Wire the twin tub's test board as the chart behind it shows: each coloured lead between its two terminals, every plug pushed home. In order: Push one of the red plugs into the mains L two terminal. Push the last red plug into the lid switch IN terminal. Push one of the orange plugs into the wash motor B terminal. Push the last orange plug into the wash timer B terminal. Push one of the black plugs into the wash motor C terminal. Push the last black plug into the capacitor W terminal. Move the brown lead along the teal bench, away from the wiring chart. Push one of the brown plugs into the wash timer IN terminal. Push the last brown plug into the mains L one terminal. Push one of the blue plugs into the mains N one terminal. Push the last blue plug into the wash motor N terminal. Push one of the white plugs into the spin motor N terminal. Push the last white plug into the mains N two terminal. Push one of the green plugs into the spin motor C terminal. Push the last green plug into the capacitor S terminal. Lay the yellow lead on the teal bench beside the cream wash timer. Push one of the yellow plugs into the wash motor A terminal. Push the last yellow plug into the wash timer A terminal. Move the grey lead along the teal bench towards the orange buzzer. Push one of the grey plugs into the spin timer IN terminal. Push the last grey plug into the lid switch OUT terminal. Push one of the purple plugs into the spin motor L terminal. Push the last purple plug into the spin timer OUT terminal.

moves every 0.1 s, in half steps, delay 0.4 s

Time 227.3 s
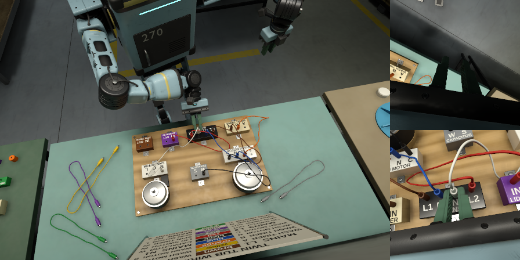C560 R494713372512569428401499483011e425647377 L569670442493599513589500546023e588612510

R500514500
R498518501
R500514500
hold
hold
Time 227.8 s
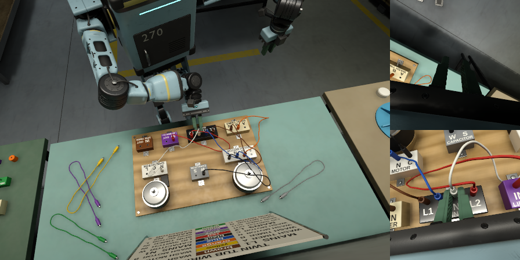C560 R494713370512569428401499483011e424647377 L569670442493599513589500546023e588612510

R500514500e502500499
R500520500
R500524500
R500524500
R500522500
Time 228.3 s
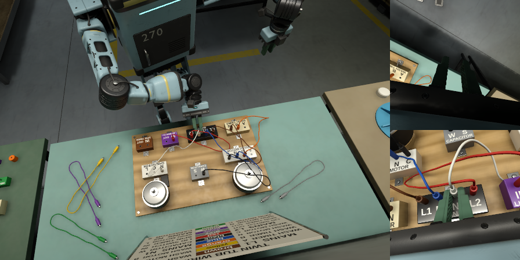C560 R494715370512568428401499483011e424648377 L569670442493599513589500546023e588612509

hold
hold
hold
R500512500
R500502500507498500510
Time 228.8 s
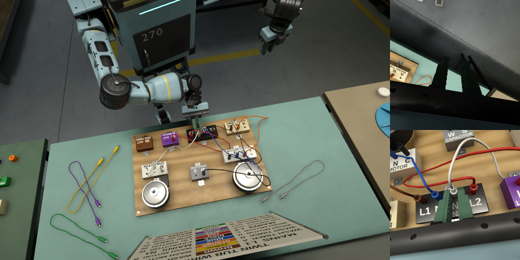C560 R494716370512567426401500484011e425648378 L568670442493599513589500546023e588612509

R501502502505498501507
R501500502503500501500
hold
R498496504
R495480519
R494454538
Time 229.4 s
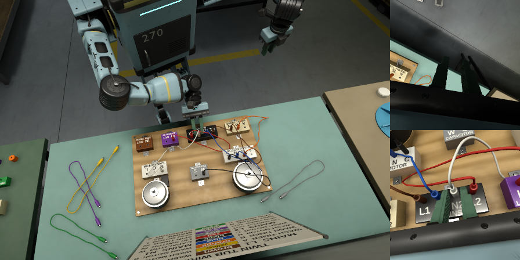C560 R494716370512568428401499483021e425648377 L569671441493599514589500546023e589612509

R492426551e512450497
R492406553500500500504e519422501
R495400531e509420499
R499408503
R502432483
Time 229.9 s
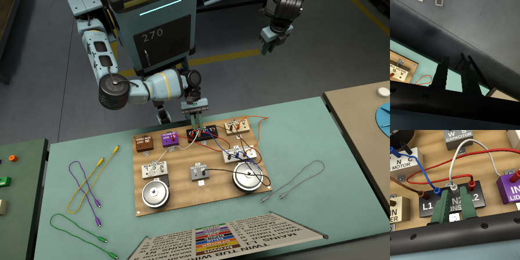C560 R494711374512569428401500483018e425646377 L569670442493599513589500546023e588612510

R503450477
R503476485
hold
hold
hold
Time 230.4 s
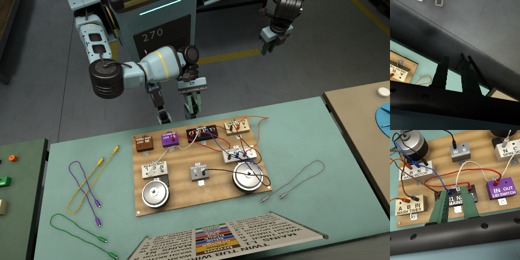C560 R493687380512569428401500483022e425629376 L569670442493599513589500546023e588612510

B502498500
B509493500
B519486499
B529478499
R498504489 B536472499
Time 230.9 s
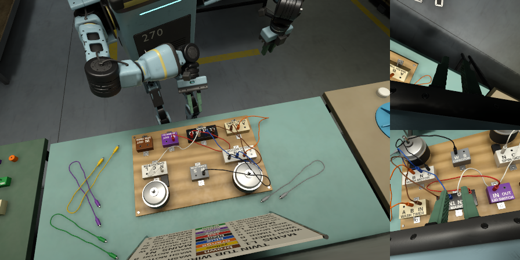C560 R493684378512569428401500483022e424627376 L569670442493599513589500546023e588612510

B541469499
B543467499
B543467499
B540470499
B535474499
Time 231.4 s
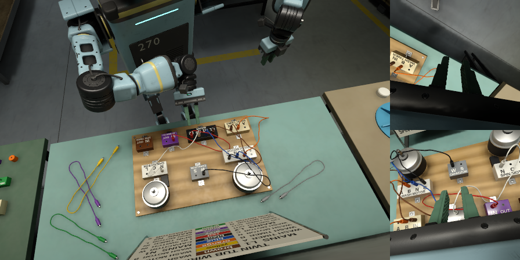C560 R490684361512569428401500484022e422627362 L566670425493599513589500545023e586612495

B528479499
B518486499
B508494500
hold
hold
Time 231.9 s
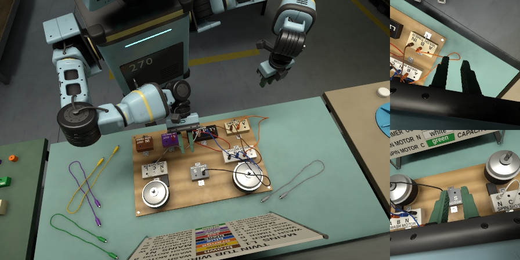C560 R484684334512569428401500484022e416627335 L561670397493599514589500545023e581612468

hold
hold
hold
hold
hold
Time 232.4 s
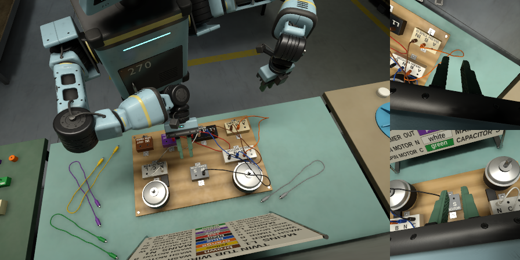C560 R484684331511568428401500484022e415627329 L560670395493599513589500545023e580612462

R480500482
R457502458501502497500
R435504436507512480500
R422506425516522463500
R418506423520530451500e351522487
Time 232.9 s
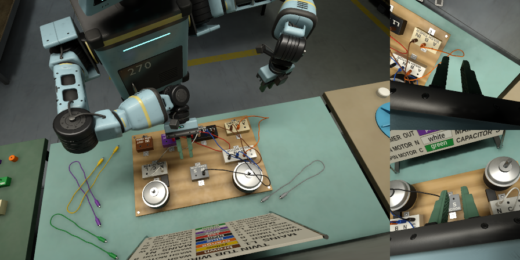C560 R484684331512569428401500484022e415627329 L560670394493599513589500545023e580612462

R420504422522536446500e350524501
R425504428524538446500e363526515
R428504433527538447500e373526525
R432504435530540448500e386522531
R435504436532540451500e403518536
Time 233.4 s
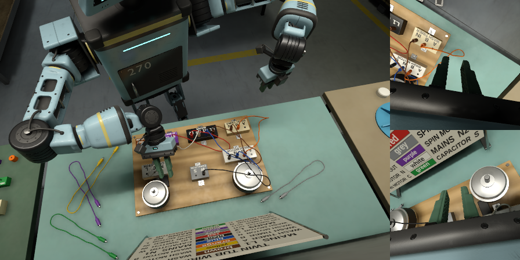C560 R465685312519572433404529503022e387630324 L560670394493599513589500545023e580612462

R438502437533540453500e415514538
R437504439533540453500e429510537
R437506439537540456500e439506534
R436502438538542457500e450504529
R439500438539542459500e461502525
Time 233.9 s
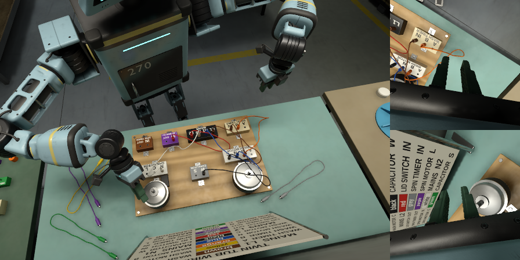C560 R446686294532577444436561547022e354637331 L560670394493599513589500545023e580612462

R436504438541542460500
R434510434541540462500
R432524435542540464500
R436546438545542467500
R444566444545540469500
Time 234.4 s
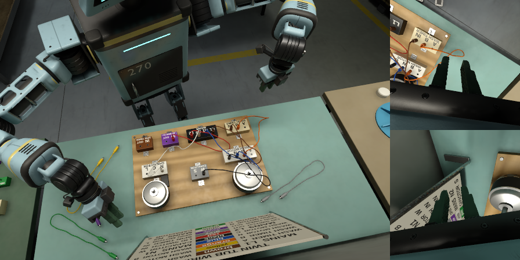C560 R429687277544579457487553583022e339638339 L560670394493599513589500545023e580612462

R460576459539532475500
R468576470530526480500
R479564480519516489500
R486546487507508496500
R493526492
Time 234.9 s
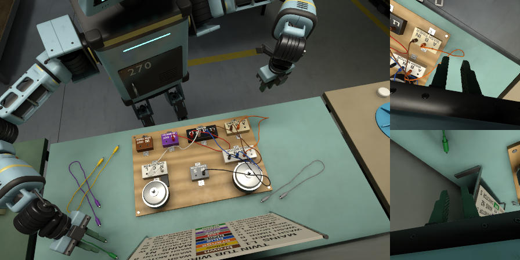C560 R412699261555578470532514594022e338643340 L560670394493599513589500545023e580612462

hold
R500500500500500500500
hold
R501502502
R510518497497500495500
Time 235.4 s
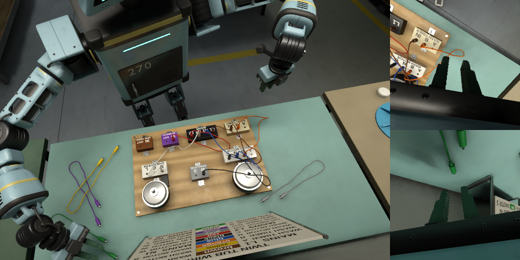C560 R408711257558577473542500591022e343649338 L560670394493599513589500545023e580612462

R518538492495500487500
R523552489492500482500
R522554490491500480500
R515550494494500485500
R508544498496500493500
R503532498
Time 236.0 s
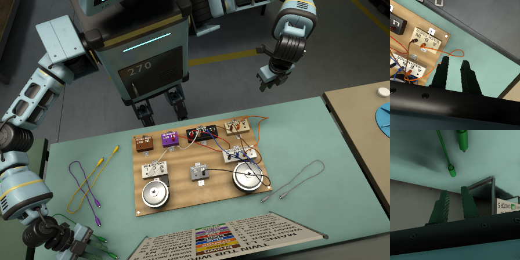C560 R411717256562573472542500591022e344653338 L560670394493599514589500545023e580612462

R500522500
R500510500
hold
hold
R498504501500500500477
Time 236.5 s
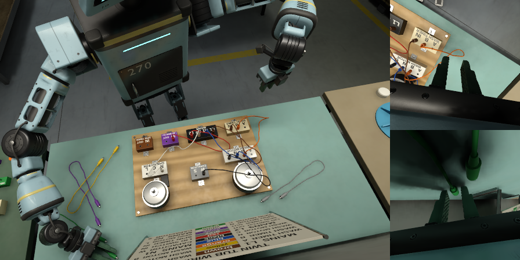C560 R414728255568566469541500591022e350663339 L560670394493599513589500545023e580612462

hold
hold
R500506500501500502500
hold
hold
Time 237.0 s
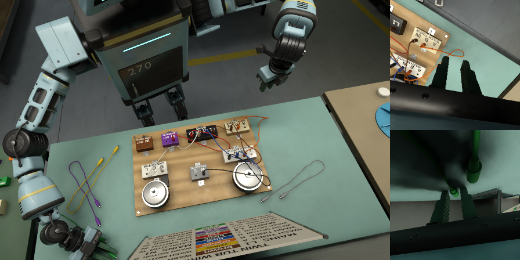C560 R414728255569565469541500591013e350664339 L560670394493599514589500545023e580612462

R502476503
R505444509498498504500
R507406512484488512500
R509390520467478524500
R511382523458470531500
R515388530455466538500
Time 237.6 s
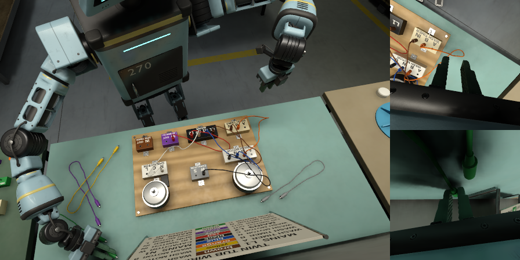C560 R414725256568566469542500591011e349663339 L560671394493599514589500545023e580612462

R523406544454464541500
R530426559455464542500
R538454573458462543500
R542474580459462545500e495480503
R543492582460462546500e506486494
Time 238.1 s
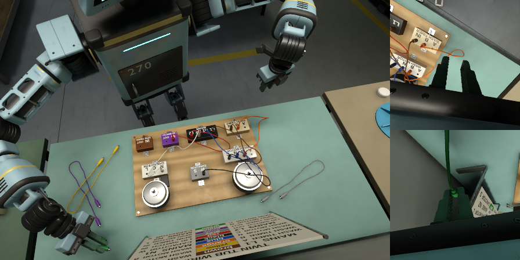C560 R417696262559571461514539591011e337646342 L560670394493599514589500545023e580612462

R543498582463460547500
R545506585466460550500
R546502582468460549500
R544502583470460552500
R545502585471460554500e566494459
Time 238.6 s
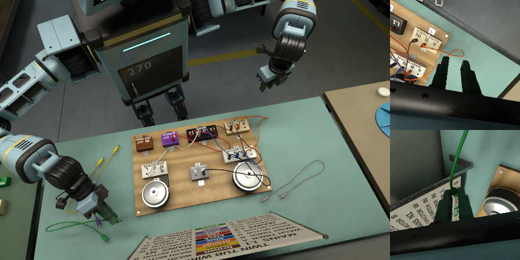C560 R428687282544575450462566565011e334639343 L560670394493599514589500545023e580612462

R547504588474460555500e584490453
R549506592477460555500e604488451
R549518596481462555500e623496454
R551526595482462552500e639500461
R544540583487468545500e631510475
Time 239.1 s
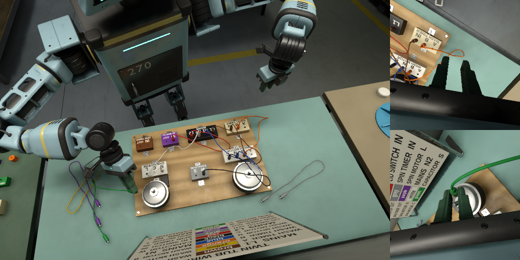C560 R440687305528576442416549524011e345639335 L560670394493599513589500545023e580612462

R535548568491476536500e614520489
R524544549494486522500e582520498
R516538532499494510500e554512501
R509522516e526502501
hold
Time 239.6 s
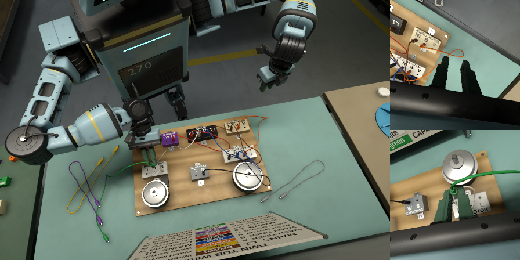C560 R452694329513576436401507488011e378638325 L560670394493599514589500545023e580612462

hold
hold
hold
R480506486
R464514474498500501500
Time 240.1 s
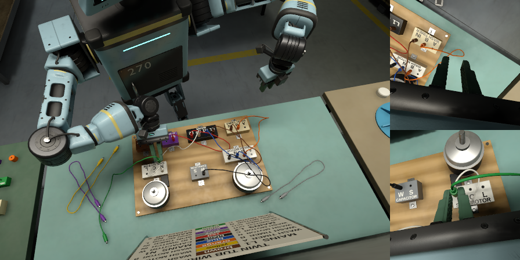C560 R456701335511576435401500484011e391640325 L560670394493599513589500545023e580612462

R462530474
R473542481498500501500
R486542487
R497536495
R500528500e505512501
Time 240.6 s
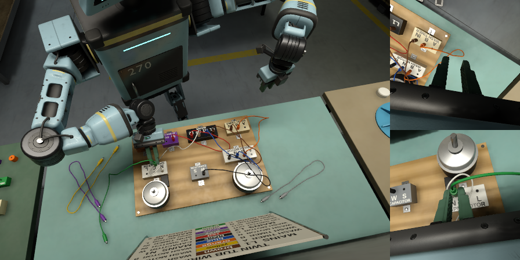C560 R451703332511575435401500483011e385641325 L560670394493599513589500545023e580612462

R501524502e507508500
R501520502e505508501
R500520500
hold
R500510500
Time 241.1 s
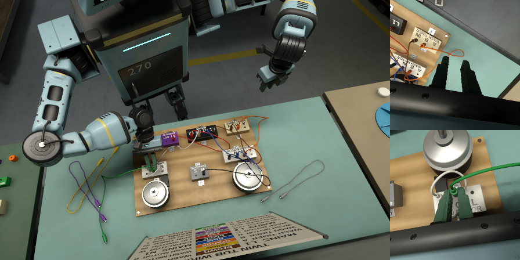C560 R448712330510575434401499484011e382646325 L560670394493599513589500545023e580612462

hold
hold
R500512500
R498518501
R498522501
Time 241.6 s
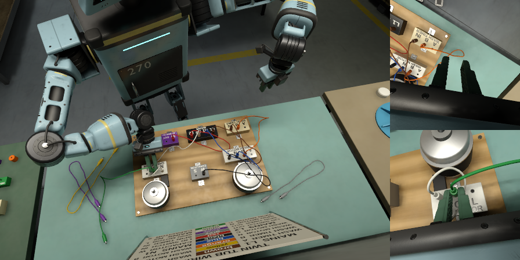C560 R448715330510574434401499484011e383647326 L560670394493599513589500545023e580612462

R498524501
R498518501
hold
hold
hold
